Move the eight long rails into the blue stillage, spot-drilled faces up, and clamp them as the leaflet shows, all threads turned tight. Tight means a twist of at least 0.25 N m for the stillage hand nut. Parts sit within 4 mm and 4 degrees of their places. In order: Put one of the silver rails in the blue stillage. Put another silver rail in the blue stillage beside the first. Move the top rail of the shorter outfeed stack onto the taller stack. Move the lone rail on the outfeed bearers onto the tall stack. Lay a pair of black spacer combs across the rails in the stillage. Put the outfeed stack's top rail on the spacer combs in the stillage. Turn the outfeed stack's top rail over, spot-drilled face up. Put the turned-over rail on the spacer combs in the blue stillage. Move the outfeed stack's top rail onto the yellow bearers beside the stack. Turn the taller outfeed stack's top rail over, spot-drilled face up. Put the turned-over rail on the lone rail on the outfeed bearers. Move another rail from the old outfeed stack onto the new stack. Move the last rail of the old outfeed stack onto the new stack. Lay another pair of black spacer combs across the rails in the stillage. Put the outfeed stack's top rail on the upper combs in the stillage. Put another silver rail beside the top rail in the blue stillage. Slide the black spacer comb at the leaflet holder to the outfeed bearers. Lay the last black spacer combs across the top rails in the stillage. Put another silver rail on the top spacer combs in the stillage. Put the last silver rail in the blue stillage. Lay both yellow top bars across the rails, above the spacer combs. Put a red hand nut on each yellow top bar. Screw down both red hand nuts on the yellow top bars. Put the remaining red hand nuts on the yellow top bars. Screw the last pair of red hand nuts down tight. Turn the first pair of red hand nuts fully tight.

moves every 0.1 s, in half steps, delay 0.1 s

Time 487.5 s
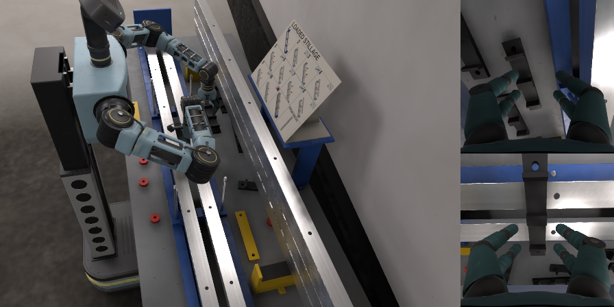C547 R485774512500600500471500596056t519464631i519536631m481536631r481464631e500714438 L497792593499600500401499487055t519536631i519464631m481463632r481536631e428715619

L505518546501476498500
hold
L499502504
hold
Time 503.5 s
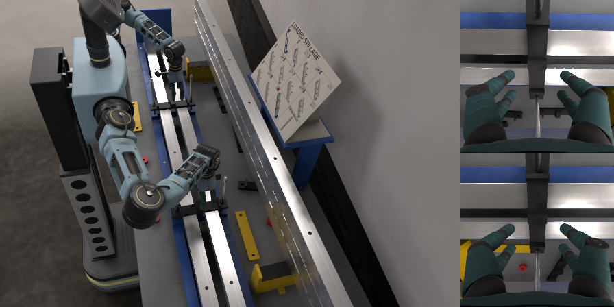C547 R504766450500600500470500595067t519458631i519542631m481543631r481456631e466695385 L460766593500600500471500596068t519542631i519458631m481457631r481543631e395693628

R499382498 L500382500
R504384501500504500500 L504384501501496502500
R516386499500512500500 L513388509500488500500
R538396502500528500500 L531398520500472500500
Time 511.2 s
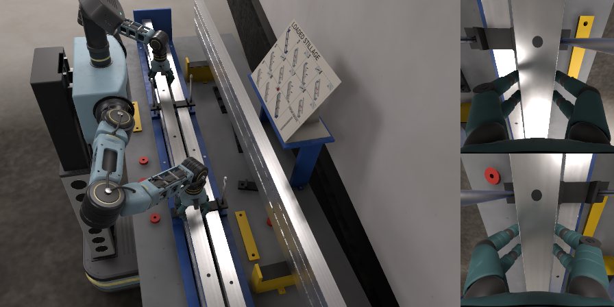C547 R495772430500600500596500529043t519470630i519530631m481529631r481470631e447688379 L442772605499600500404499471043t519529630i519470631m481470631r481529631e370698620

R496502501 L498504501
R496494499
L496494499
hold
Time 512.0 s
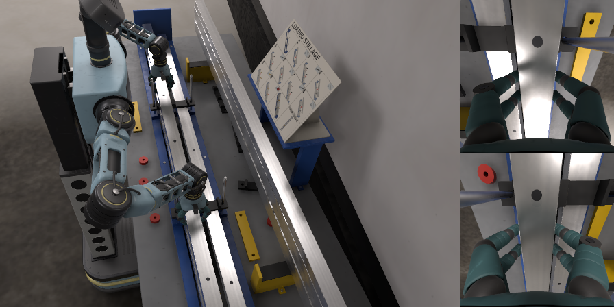C547 R495776430500600500596500529043t519470630i519530631m481529631r481470631e448688379 L442776605500600500404500471043t519529630i519470631m481470631r481529631e371696621

R498524501 L498524499
R498512501
L496500499
hold
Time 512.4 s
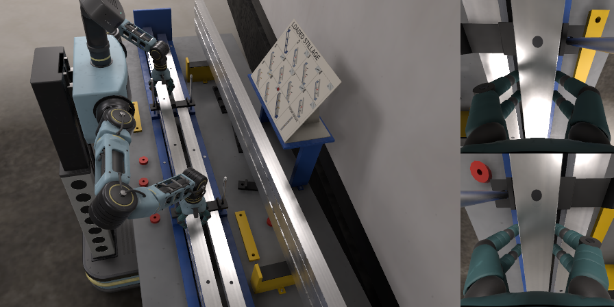C547 R495780430500600500596500529043t519470630i519530631m481529631r481470631e450689379 L442780605500600500404500471043t519529630i519470631m481470631r481529631e373696622

L498494499
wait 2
R498504499t500513497i500480495m500480495r500520495 L498502499t500487496i500521494m500521494r500479494
Rt500499500i500499500m500499500r500499500 Lt500499500i500499500m500501500r500501500
Rt500498500i500502500m500502500r500498500 Lt500502500i500498500m500498500r500502500
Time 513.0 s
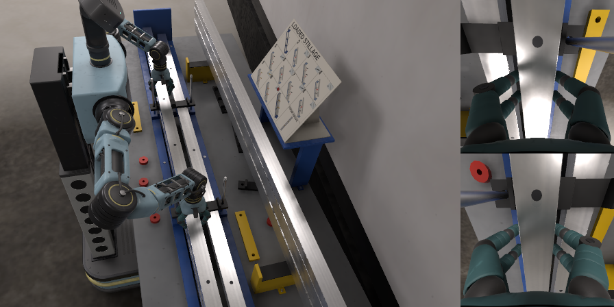C547 R495780430501600500596499529044t519470630i519530631m481530631r481470631e451689379 L442781605500600500404500471044t519530630i519469631m481469631r481530631e373695622

Rt500496500i500504500m500504500r500496500 Lt500504500i500496500m500496500r500504500
Rt500490500i500511500m500510500r500490500 Lt500510500i500491500m500491500r500511500
Rt500489501i500512500m500512500r500490500 Lt500511501i500489500m500489500r500512500
Rt500493501i500508500m500508500r500493500 Lt500507501i500493500m500493500r500508500
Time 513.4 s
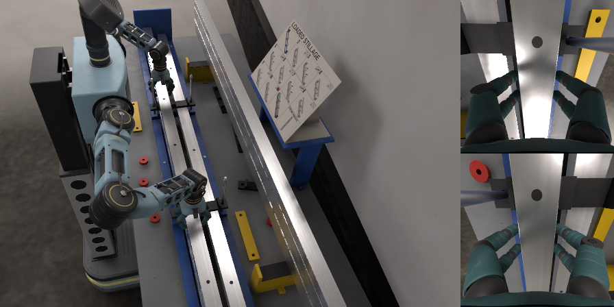C547 R495781430500600500596500529059t519462630i519537631m481537631r481463631e451689379 L442781605500600500404500471059t519537631i519463631m481463631r481537631e374696622

Rt500498500i500503500m500503500 Lr500503500
hold
hold
R498484501 L500484500
R498458501 L500458500
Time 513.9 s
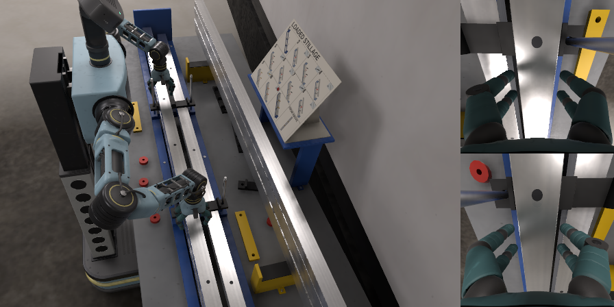C547 R495781430500600500596500529068t519458631i519543631m481542631r481458631e451689379 L442781605500600500404500471068t519542631i519458631m481458631r481542631e374696622

R514432504 L514432504
R538418510 L538418510
R564414519 L564412519
R584414526 L584414526
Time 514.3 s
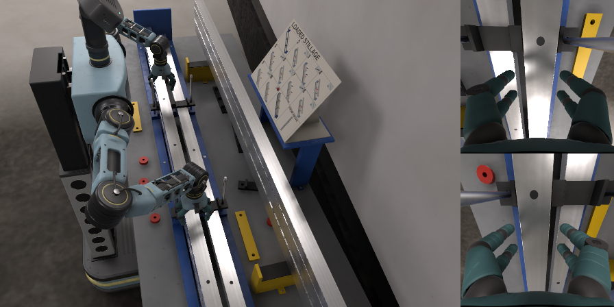C547 R498770431501600500596499529068t519458631i519543631m481542631r481458631e450688379 L445770606500600500404500471068t519542631i519458631m481458631r481542631e374695622

R596414531 L598414531
R600414532 L602414529
R600414532 L602416529
R600416532 L602418529
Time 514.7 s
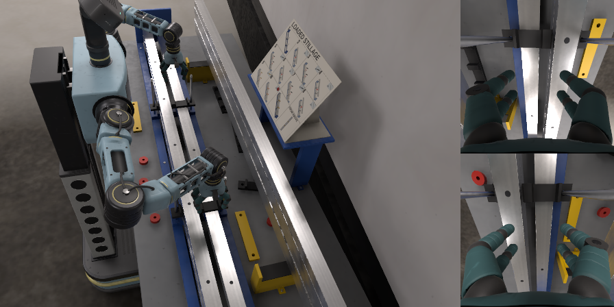C547 R514756436500600500596500529068t519458631i519543631m481542631r481458631e462691383 L461756611499600500404499471068t519542631i519458631m481458631r481542631e388692627

R603422533 L604422531
R607428534e592504555 L607428532
R612436535e593500563 L611436533
R616444536e592494574 L616444534e611464489
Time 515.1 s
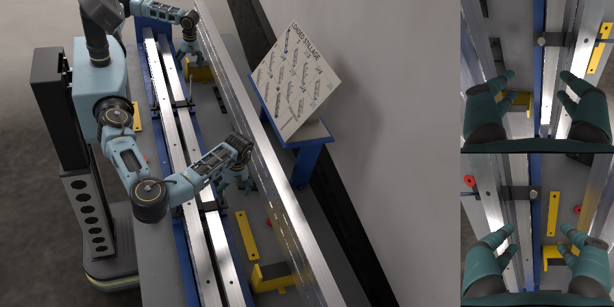C547 R531744441499600500596501529068t519458631i519543631m481542631r481458631e477693391 L478744616499600499404499471068t519542631i519458631m481458631r481542631e405686628

R619452537 L618452535
R619456539 L620458537
R619460539 L619462537
R617464538 L614466536
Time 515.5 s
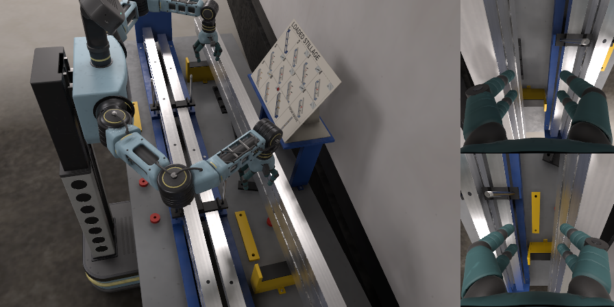C547 R551736447499600500596501529068t519458631i519543631m481542631r481458631e491691405 L498736622499600499404499471068t519542631i519458631m481458631r481542631e425682624

R594472532 L594472530
R560480521 L561482518
R527490509 L527492509
hold
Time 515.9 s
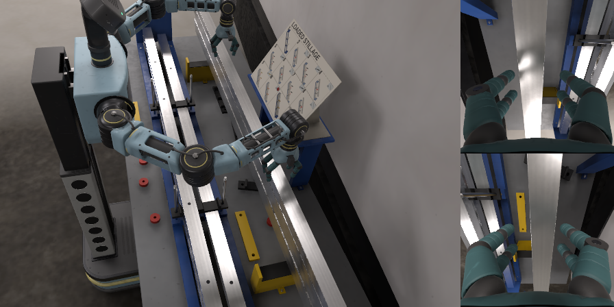C547 R566732452499600500596501529068t519458631i519543631m481542631r481458631e499689418 L514732626499600499404499471068t519542631i519458631m481458631r481542631e437680618

L498498501
hold
R500500500
hold
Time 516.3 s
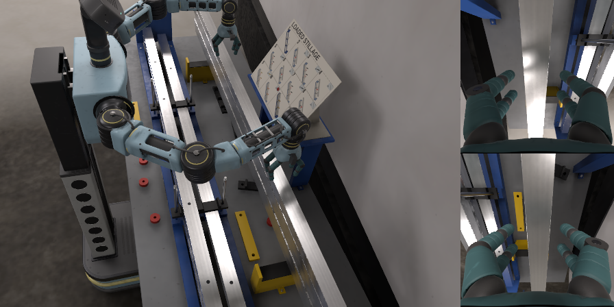C547 R567731452500600500596500529068t519458631i519543631m481542631r481458631e499689418 L514731627500600500404500471068t519542631i519458631m481458631r481542631e438680618

R497500505 L498500494
R485504535 L506504463e512494492
R472510570 L519508426e523496485
R464514600 L527514397e533494478
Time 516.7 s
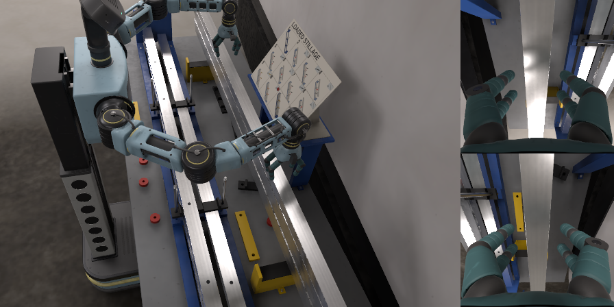C547 R566732455500600500596500529068t519458631i519543631m481542631r481458631e499690419 L515732624500600500404500471068t519542631i519458631m481458631r481542631e439680618

R461516611 L531516387
R462516615e517504547 L532516385
R459518613e517504551 L532518385
R460522609e515506554 L529522388
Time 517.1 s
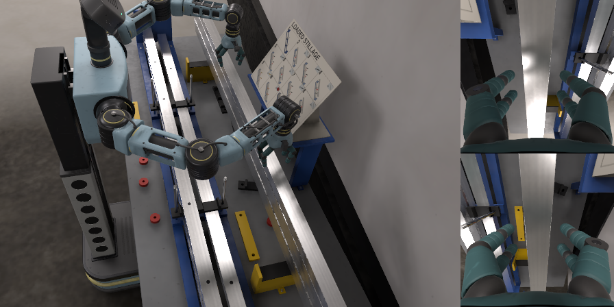C547 R560735473500600499596500529068t519458631i519543631m481542631r481458631e502691426 L520735606500600501404500471068t519542631i519458631m481458631r481542631e445679613

R463526598 L525528397
R473536568 L517536427
R486542537 L508540460
R493534512 L500534485
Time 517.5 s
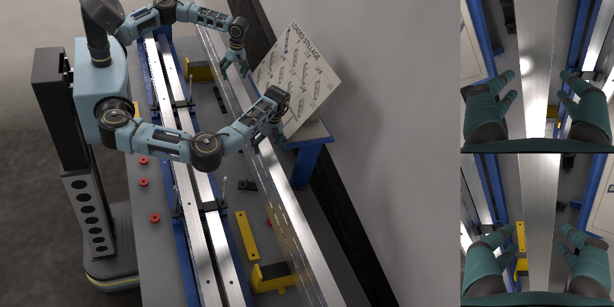C547 R556740488500600499596500529068t519458631i519543631m481542631r481458631e503693432 L525740590499600500404500471068t519542631i519458631m481458631r481542631e450681609

R495520504 L499520496
L498508499
R498500499
hold
